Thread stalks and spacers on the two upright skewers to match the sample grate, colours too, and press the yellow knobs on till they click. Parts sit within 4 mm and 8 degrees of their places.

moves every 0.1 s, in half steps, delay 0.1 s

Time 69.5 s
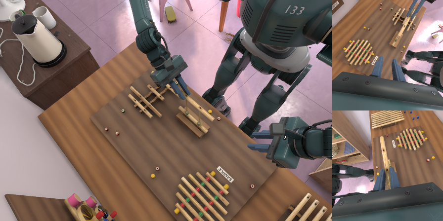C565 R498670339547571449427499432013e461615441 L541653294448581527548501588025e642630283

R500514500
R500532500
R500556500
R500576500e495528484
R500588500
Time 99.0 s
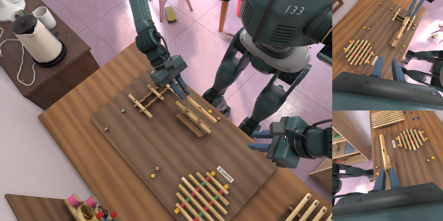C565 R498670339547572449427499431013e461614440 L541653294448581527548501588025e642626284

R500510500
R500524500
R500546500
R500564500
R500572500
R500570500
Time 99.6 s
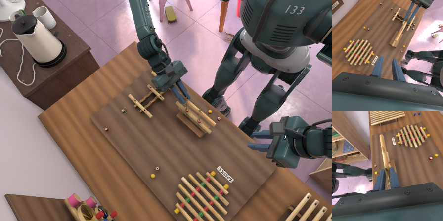C565 R498677339548572449427499431013e460619439 L541653294448581527548501588025e642626284

R500560500
R500546500e499514488
R500532502e499508492
R500518500
R500510500
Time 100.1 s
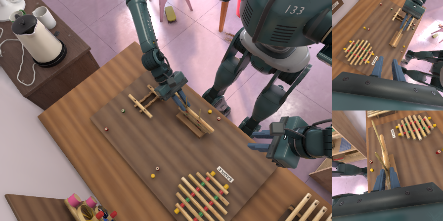C565 R498693339548571449427499431013e459625436 L541653294448581527548501588025e642626284

R500504500
hold
hold
R500500500500500500512
hold
hold
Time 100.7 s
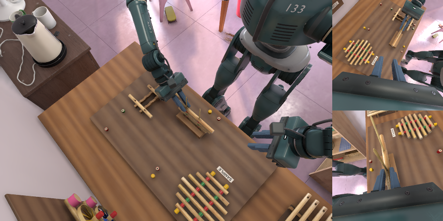C565 R498695339548571449427499431014e459626436 L541653294448581527548501588025e643625284

hold
R496492502500502500500
R491482507
R478470524500506500500
R460460543500514500500
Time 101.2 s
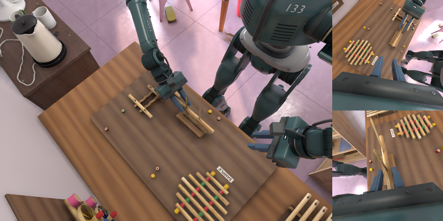C565 R497693340547571448427499432025e459625437 L541653294448581527548501588025e643625284

R441458558500522500500
R427466562500528500500
R419482560500532500500
R414498547500534500500e518496572
R409516529500534500500
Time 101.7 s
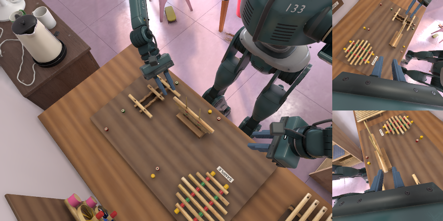C565 R481684354535571439414499449025e462621459 L541653294448581527548501588025e643625284

R405532509502536500500
R404544490502534500500
R406548474502534500500
R407552465502534500500
R407548457502532502500
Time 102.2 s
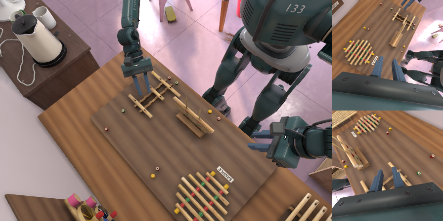C565 R456692355514572432402500479025e462623460 L541653294448581527548501588025e643625284

R406542450500532502500
R404534448500534500500
R402528448500534500500e494512421
R402522448498534502500
R412520451498530502500
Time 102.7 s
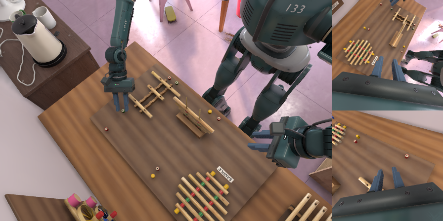C565 R431703342494572431400501509025e459628442 L541653294448581527548501588025e643625284

R427520458500526502500
R448518468500518502500
R470516478500510502500
R487512489500506500500
hold
